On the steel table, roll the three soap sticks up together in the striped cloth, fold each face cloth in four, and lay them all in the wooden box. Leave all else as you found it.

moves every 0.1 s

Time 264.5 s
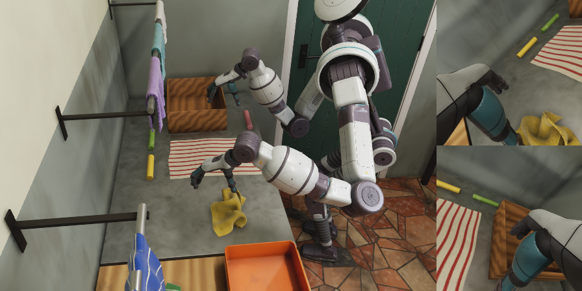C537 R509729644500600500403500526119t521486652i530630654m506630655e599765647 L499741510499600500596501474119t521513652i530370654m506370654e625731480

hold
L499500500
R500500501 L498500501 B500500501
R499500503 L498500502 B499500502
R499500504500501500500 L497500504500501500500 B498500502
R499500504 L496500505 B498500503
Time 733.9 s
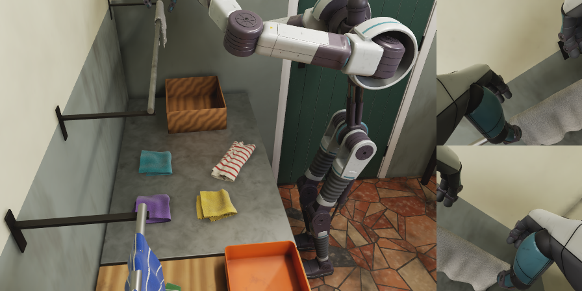C537 R439613693471596497405471490064t521516653i530600655m505600654e526670697 L443614646471596496595529510064t521484653i530400655m506400655e522609547

R499502500500500499500 L499501500501500499500
R496505500500500497500 L496504500501500497500e501496500
R494508499500500496500 L494508499500500496500e501493500
R493509499501500495500 L493509499500500495500e501493501
R493511499501500495500 L494511499501500496500e501496500
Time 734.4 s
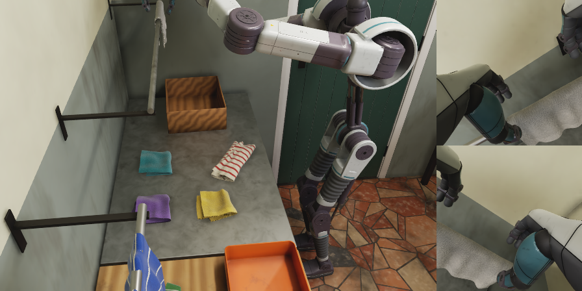C537 R437617692477597498403477490064t521516653i530600655m505600654e525669697 L441618646477597497597523510064t521484653i530400655m506400655e523607548

R495510500 L495509500501500497500e501496499
R497510500500500499500 L497508500e501495498
R499511500500500499500 L499511499500500499500e501497497
R500509500 L500510500e501498496
R500509500 L500509500
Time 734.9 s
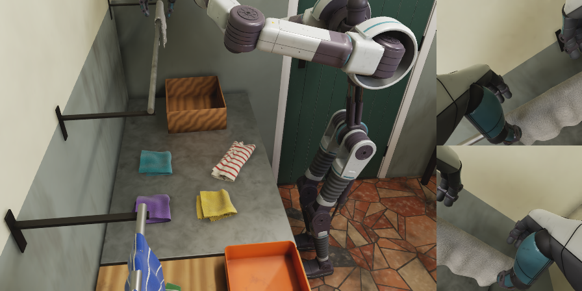C537 R436622692479598498403479490064t521516653i530600655m505600654e526671697 L440622646479598497597521510064t521484653i530400655m506400655e523605547

R500513500 L499512499
R499510500 L499510499
R499506500 L499506500
R500506500 L500506500
R501504500 L500503500
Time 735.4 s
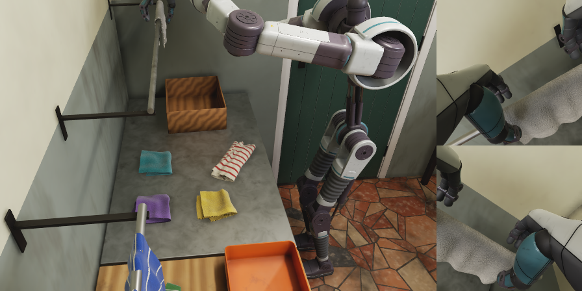C537 R436626692480598498403479490064t521516653i530600655m505600654e528675697 L440627646479598497597521510064t521484653i530400655m506400655e523608546

L500501500
R500500500
hold
hold
Rt500505500i500497500m500497500 Lt500496500i500503500m500504500
Rt500507500i500495500m500495500 Lt500495500i500505500m500505500
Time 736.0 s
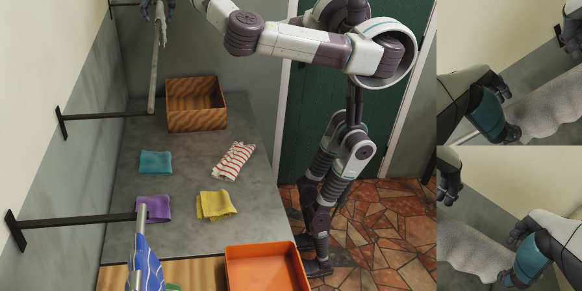C537 R436627692480598498403479490060t521518653i530598655m505599654e528675697 L440627646479598497597521510060t521482653i530401655m506402655e523608546

Ri500495500 Lt500495500i500505500m500505500
Rt500504500i500495500m500495500 Lt500496500i500505500m500505500
Rt500503500i500495500m500495500 Lt500496500i500505500m500505500
Rt500503500i500495500m500495500 Lt500496500i500505500m500505500
Rt500503500i500495500m500496500 Lt500496500i500505500m500505500
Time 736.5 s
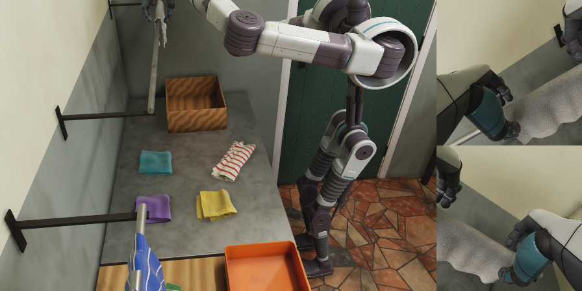C537 R436627692480598498403479490045t521525653i530590655m506591654e528675697 L440627646479598497597521510045t522476653i530410655m506410655e523608546

Rt500504500i500495500m500496500 Lt500496500i500505500m500505500
Rt500504500i500495500m500496500 Lt500495500i500505500m500505500
Rt500504500i500495500m500496500 Lt500495500i500505500m500505500
Rt500504500i500495500m500496500 Lt500495500i500505500m500505500
Rt500504500i500495500m500496500 Lt500495500i500505500m500505500
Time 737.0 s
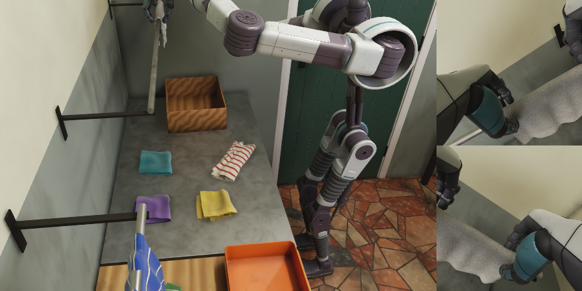C537 R436626692480598498403479490033t522530653i530583655m506585654e528675697 L440627646479598497597521510031t522469654i530418655m506418655e523608546

Rt500504500i500495500m500496500 Lt500495500i500505500m500505500
Rt500504500i500494500m500496500 Lt500495500i500505500m500505500
Rt500505500i500493499m500495500 Lt499494500i500505500m500505500
Rt500505500i500497499m500495500 Lt500493500i500506500m500506500
Rt500505500i500498499m500495500 Lt500497499i500506499m500506499
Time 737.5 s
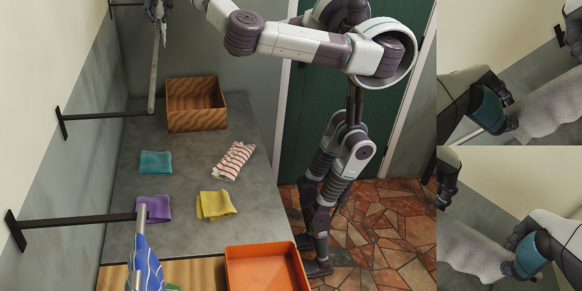C537 R436626692479598498403479490023t522537653i530580655m505580655e528675697 L440627646479598497597521510022t521466655i530424655m506424656e523608546

Rt500504500m500497499 Li500507499m500507499
Rt500504500m500499499 Lt500490498i500505499m500503499
Rt500505500 Lt501483496i500508497m500505497
Lt502476494i500512495m500507496
Rt500506500 Lt502476493i500513495
Rt500506499
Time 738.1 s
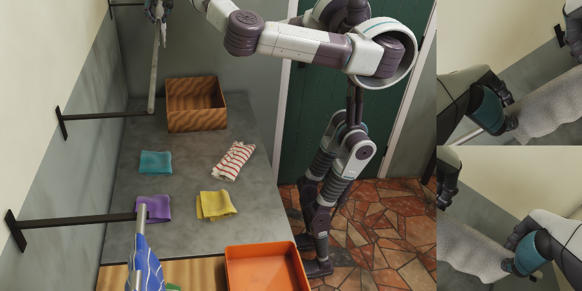C537 R436626692479598498403479490020t522541654i530581655m505582655e528675697 L440627646479598497597521510020t522465654i530425655m505425655e523608546

Rt500505498i500496499
Rt500512496i500491498m501495498
Rt501518494i500487496m501492497
Rt502520494i499486496
hold
Lm501508497
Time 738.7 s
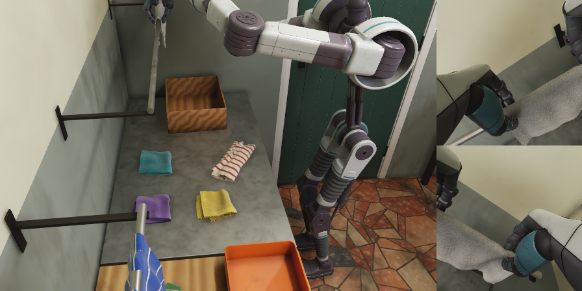C537 R436626692479598498403479490015t521544653i529579654m506581654e528675697 L440627646479598497597521510020t522465654i530425655m505425655e523608546

R499503500
hold
Rm500493498
hold
hold
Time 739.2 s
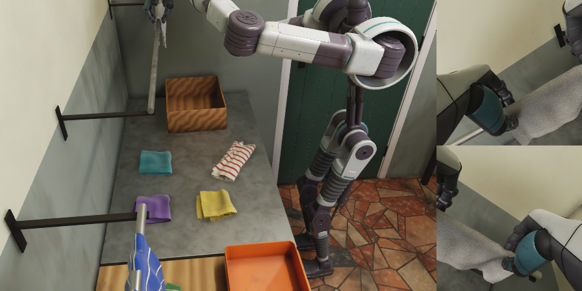C537 R436626692479598498403479490015t521544653i529579654m506580655e528675697 L440627646479598497597521510020t522465654i531425655m506425655e523608546

hold
hold
hold
hold
hold
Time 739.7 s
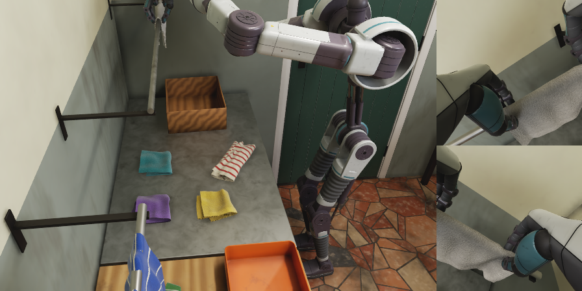C537 R436626692479598498403479490015t521544653i529579654m506580655e528675697 L440627646479598497597521510020t522465654i531425655m506425655e523608546

hold
hold
hold
R499503500 L500499500
R499502500
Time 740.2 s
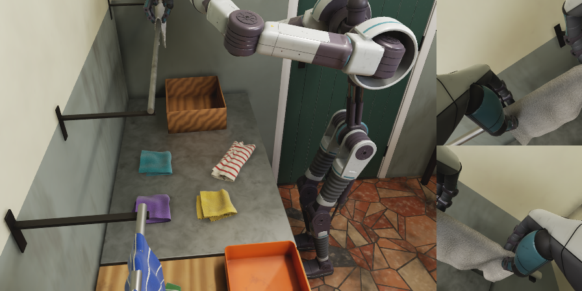C537 R436626692479598498403479490015t521544653i529578654m506580655e527675697 L440627646479598497597521510020t522465654i531425655m506425655e523608546

L500498500
R499501500 L500497500
R499500500 L500496500
R499499500 L500495500
R499500500 L500495500
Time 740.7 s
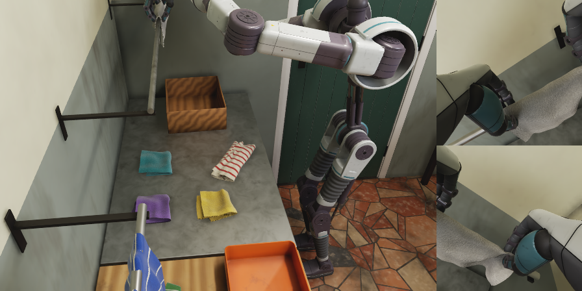C537 R436624692479598498403479490005t522550652i529574653m506577653e527673697 L440625646479598497597521510017t521463653i530427654m506426655e523607546

R499501500m500496499 L499497500
R498501500i500492498 L498501500
R497500500 L497502500
R498499500t501512496m500498500 L497501500
R499498500t501513495 L497500500
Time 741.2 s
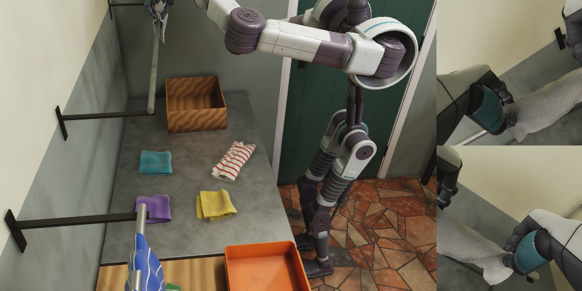C537 R437623692480598498403479490002t522550652i529573654m506574653e527673697 L441623646479598497597521510006t521457652i530431653m506430653e523606546

R499497501i500492497m500498499 L498499500i499507498
R499497501i500491497 L498500500t501488497
R499496500 L499499500
R500495500m500498500 L500498500t502488496i500508497
R500495500 L501497500t502488496i500509497m500503499
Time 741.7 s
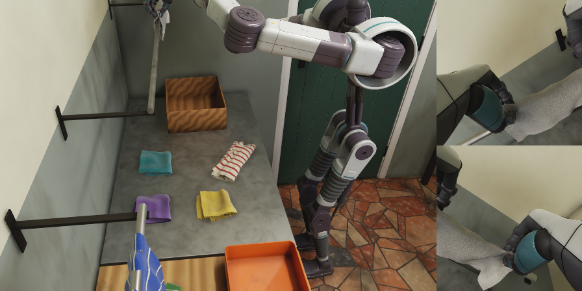C537 R436621692479598498403479490002t522551652i529573653m506573653e526671697 L440622646479598497597521510003t521453651i530430653m506430653e523605547

R501496500 L501497500
R501497500 L501497500
R501497500t501513495 L501497500m500504499
R500497500 L500497500t502487496
R500498500 L500498500
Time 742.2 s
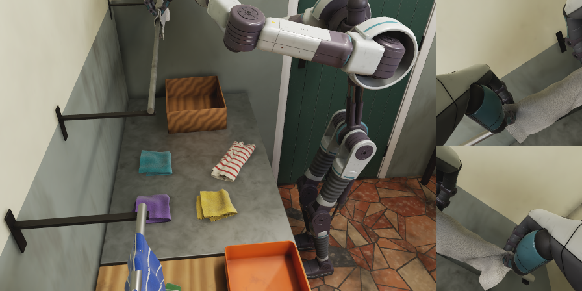C537 R437619692479598498403479490002t522551652i529573653m506573653e525669697 L441620646479598497597521510003t521454652i530431653m506431654e523604547

R500498500 L500498500
Li499509497
L500499501m500504498
R500500500 Li500510497
hold
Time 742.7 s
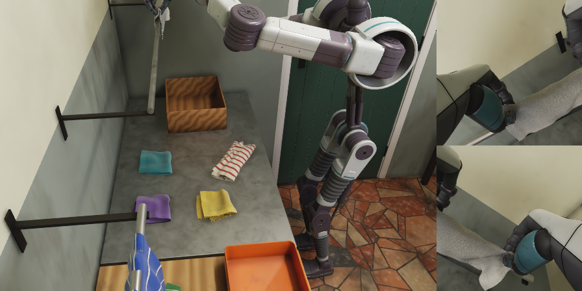C537 R437618692479598498403479490002t522551652i529573653m506573653e525669697 L441619646479598497597521510002t521454652i530431654m506431653e524604547

Lt502486496
hold
Lm501504498
Li499510496m501505498
Lt501485495
hold
R501498500500500501500 L501498500500500501500
R502495500500500502500 L502495500500500502500
R505492500500500504500 L505492500500500504500e502492495
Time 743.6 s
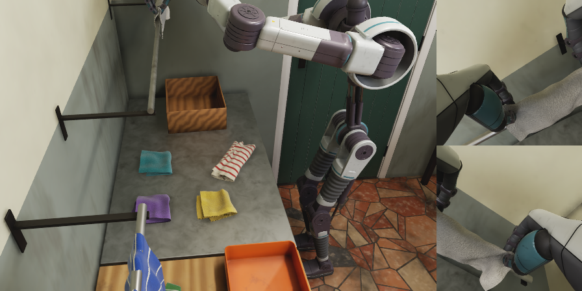C537 R437617692477597498403477490002t522551652i529573654m506573653e525669697 L441618646477597497597523510002t522453652i530431654m506431654e524604547

R507490501499500506500 L507490500499500506500e502491493
R509489501499500507500 L509488500499500507500
R510490501499500507500 L510490501499500507500
R512490502499500508500 L512489501499500508500
R515491502499500509500 L515490501499500509500
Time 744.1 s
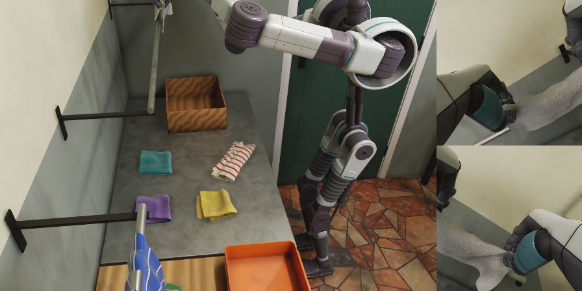C537 R442611693464593497407464491002t522551652i529574654m506573653e527672698 L446612646464593496593536510002t522453652i530431654m506431654e525600543

R521492502499500510500e507517499 L521491502499500510500
R526492503499500511500e508519498 L526491502499500511500
R529494503499500511500 L529493502498500511500
R530498503499500510500 L529498502498500510500
R530504502499500509500 L530503501498499509500e502495494
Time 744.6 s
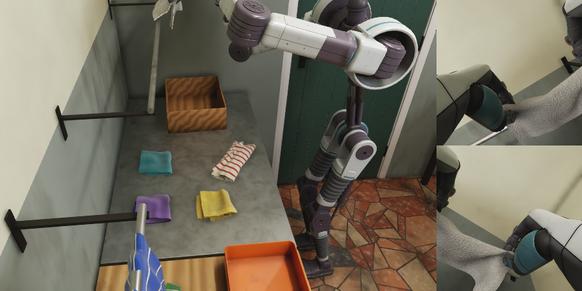C537 R456608694446584495416446492002t522551651i529574654m506573653e532683697 L460609647446584495584554508002t522453652i530430654m506431654e526597538

R531507501499500508500 L532507500499499508500e502495494
R528510498499500506500 L529509498499500507500e501497494
R522512496499500504500 L522511496499500504500
R514518492 L514517492
R508524489500499499500 L508524488
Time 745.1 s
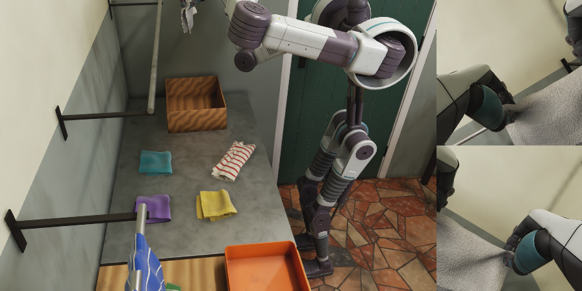C537 R468614692439579494422438493001t522552651i529574654m506573653e539696696 L472615645439579494578562508002t522452652i530430654m506431654e526597534

R505533485501500497500 L505532484500499497500e498515485
R504538481501500496500 L504537482e498518482
R504541479500500496500 L504540479500500496500e499521479
R504542477500500496500 L504542477500500496500e499523477
R503540475501500496500 L504539475500500496500e501522475
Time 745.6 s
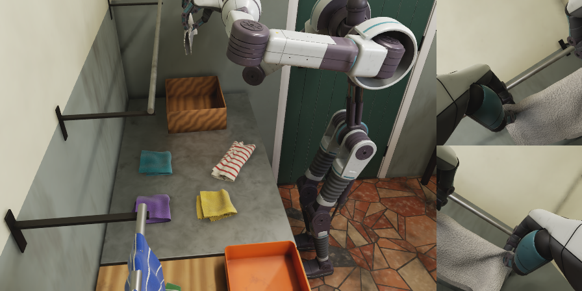C537 R470635682443582495418443492001t522552651i529574654m506573653e549712689 L474635634443582494582557508002t522452652i530430654m506431654e525608524

R502538474501500495500 L503538474500500495500e502522474
R501537473500500495500 L501536472500500495500e504520472
R500537470500499495500 L500536469500499495500e506520470
R500526477500499496500 L499526477500499496500e505515477
R500510490 L500510490
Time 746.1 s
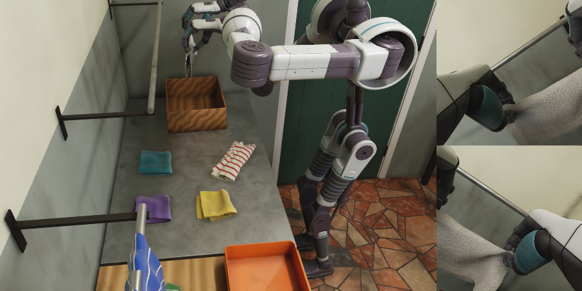C537 R471652668450586495414449491002t522551651i529574654m506573653e559723681 L474651620449586494586551509002t522453652i530430654m506431654e527618510

hold
R500501503500500500500 L501501502500500500500
L500501502
hold
R499506491500500499500 L499506492500500499500
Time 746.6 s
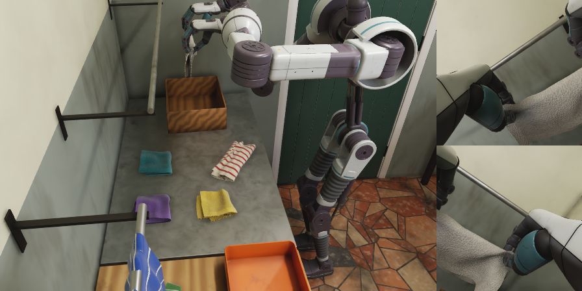C537 R471652669450586495414449491002t522551651i529574654m506573653e559723681 L475652621449586494586551509002t522453652i530430654m506431654e527618510

R499521478500500497500 L499521478500500497500
R498534467501500495500e514516480 L499533465501500495500e511518466
R498537461501500494500 L498536460501500494500e514518461
R498535460501500494500e514512490 L497535459501500494500e517517462
R497536462501500494500e515508505 L498536462501500493500e518518463
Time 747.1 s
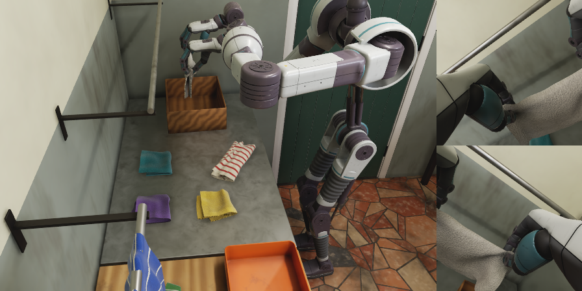C537 R470670651458591496410458491002t522551652i529574654m506573653e566730674 L474669602458591495590542510002t522453652i530430654m506431654e533627494

R497537465501500494500e513508501 L498536464501500493500e519518465
R496537466500500494500e511508492 L497536466501500494500e519516468
R495536466500500493500e508504502 L495536465501500494500e519516470
R495535466501500493500e506502505 L494535465501500494500e520515473
R494537467501500493500e505504494 L494536465501500493500e520514474
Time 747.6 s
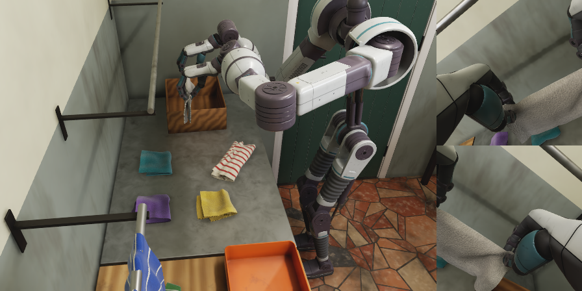C537 R468689633469595498405469491002t522551652i529574654m506573653e571732675 L472688584469595496594531510002t522453652i530431654m506431654e543635478

R492538466500499493500e504506485 L493538465501500493500e519514476
R491537465500499493500e498500498 L491538464501500493500e519513477
R489536465500500493500e495497500 L490536465501500493500e518511480
R488536468500500493500e496498493 L489535467501500493500e517510483
R489536470500500493500e493496500 L489535470501500493500e514510487
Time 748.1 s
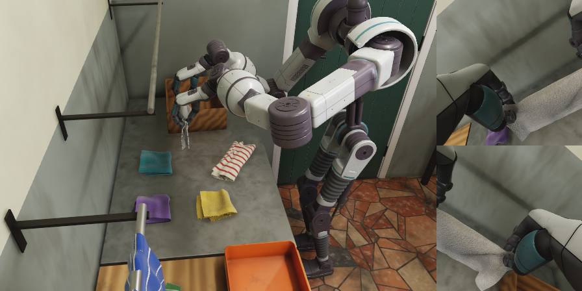C537 R463709615483598498402483490002t522551652i529573654m506573653e570733670 L467708566482598498598518510002t522453652i530431654m506432653e553642467

R489533474501500494500e491495502 L489532472501500494500e511509490
R488530479501500495500e494497495 L489530478501500495500e507508494
R489527484500500496500e497500490 L490528483501500495500
R489523488499500496500e497499495 L489524487500500496500
R490523491500499497500e493495506 L490522490500500497500
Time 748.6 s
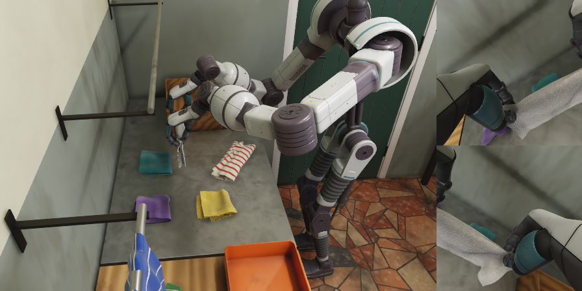C537 R458724605492600499401492491002t522551652i529573654m506573653e566731668 L462723557491600498599509510002t522453652i530431654m506432653e556646464

R488521493500499497500e491493510 L489521493500500497500
R489521494500500497500e493495504 L489520493501500497500
R489518495 L489518494501500498500
R492515495500500498500 L492516495500500498500
R494510497 L494512497
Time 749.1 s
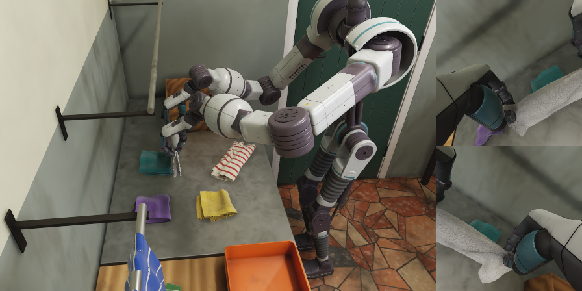C537 R453734602497600500401497490002t522551652i529573653m506573653e563729669 L457733553496600499599504510002t522454652i530431654m506432653e554650466

R495506498 L496506498
L498503499500500500500
hold
hold
hold
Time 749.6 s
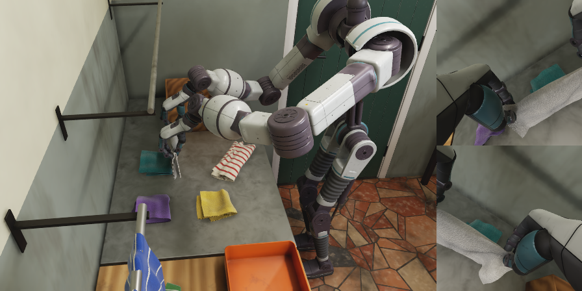C537 R452735602496600500401496490002t522551652i529573653m506573653e563729668 L456734553496600499599504510002t522454652i530431654m506432653e554651467

hold
hold
hold
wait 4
R501504500 L501503500
R501507500 L502507500
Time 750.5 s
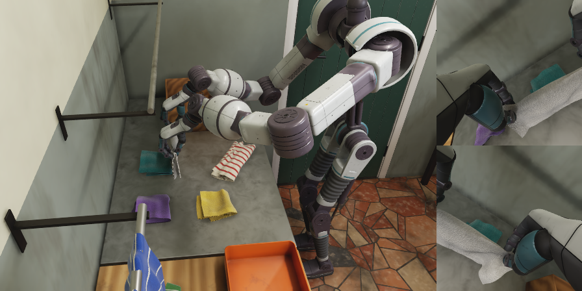C537 R452735602496600500401496490002t522551652i529573653m506573653e563729668 L456734553496600499599504510002t522454652i530431654m506432653e554651467

R503511501 L503511500500500501500
R503511501500500501500 L503512500
R505512500500500502500 L505512501500500501500
R507512500499500502500 L507512501500500502500
R510511501499500503500 L510511501500500503500e505505497
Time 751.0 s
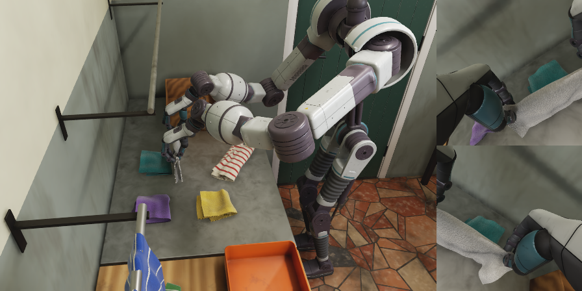C537 R454741602494600500401494490002t522551652i529573654m506573653e568732670 L458740553494600499599506511002t522453652i530431654m506432653e555655467

R514512502500500503500 L514511501499500504500
R515511502500500504500 L515510502499500504500
R515511502500500504500 L516511502500500504500
R515510501499500505500 L515510502500500505500
R515509501499500505500 L515510501499500505500
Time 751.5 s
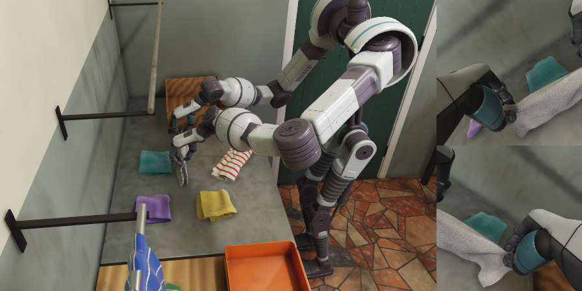C537 R461747603487599499401487490001t522551652i529573654m506573653e578736674 L466745554486599499598514511002t522453652i530431654m506432653e560660464

R516510501500500505500 L515510501499500505500
R515510502500500506500 L515510502499500506500e508509496
R515511502499500506500 L515511501499500506500
R514512502499500505500 L515512501499500505500
R514512501500500505500 L514513501499500505500i499511496
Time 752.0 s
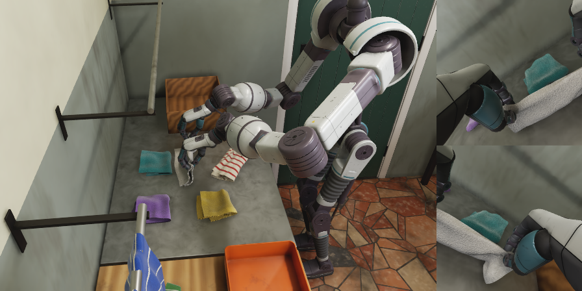C537 R469752604477597498403477490001t522551652i529574654m506573653e591741678 L473751555477597497597524510002t522453652i530431654m506432653e564665462

R513513501500500506500 L513513501499500506500
R513514501500500506500 L513514501499500506500
R513514502499500505500 L512514501499500505500
R511513502499500505500 L511513501500500505500e505510500
R510513502500500504500 L510513501500500504500
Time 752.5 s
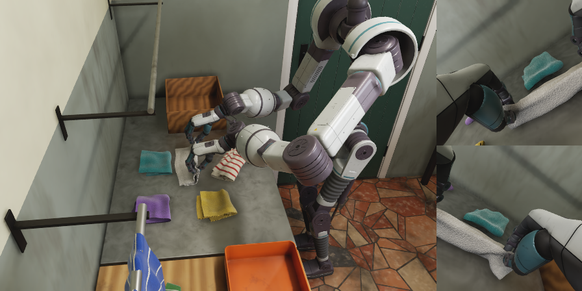C537 R475759605467594497406467491001t522551651i529574654m506573653e603744681 L479757555467594496594533510002t521453652i529431654m506432654e568672462

R509513501500500504500e516502505 L509513501499500504500i500511496
R508512500500500504500e516502505 L508513501499500504500
R508512501499500504500 L508512501499501504500
R508512501499500503500 L508511500500501503500
R506509501500500502500 L506508500500500502500
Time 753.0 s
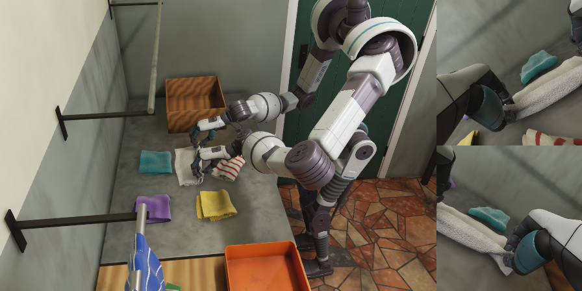C537 R479765605461592496408461491001t522552651i529574654m506573653e611745683 L483764556461592496591539509002t522453652i529431654m506432654e571678462

R504506500500500502500 L504506500
L502504500500500501500
L500502500
R499500500
hold
